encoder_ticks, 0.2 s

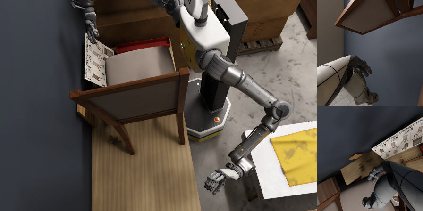R joints 48 73 -17 108 117 -80 121, 597 -249 573, -8 98 -19, 35 -15 -92, 52, tips 13 17 134, 26 85 135, 6 85 135, -11 43 72. L joints -48 47 22 102 41 46 -19, 309 729 368, 87 48 -13, -36 43 -82, 57, tips 13 -14 134, 25 -87 135, 6 -88 135, -11 -89 131. Torso joints 685. Base. Camera 480 801 1598, -7 -43 -90, -93 35 -10
2594,2874,1850,3279,3378,1132,3423,52,13,17,134,26,85,135,6,85,135,-11,43,72,1496,2579,2295,3211,2515,2570,1828,57,13,-14,134,25,-87,135,6,-88,135,-11,-89,131,685,0,0,2048

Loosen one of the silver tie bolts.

2539,2897,1837,3251,3438,1113,3479,52,13,17,134,26,85,135,6,85,135,-11,43,71,1496,2579,2296,3211,2516,2569,1827,56,13,-14,134,25,-88,135,6,-87,135,-11,-88,131,685,0,0,2048
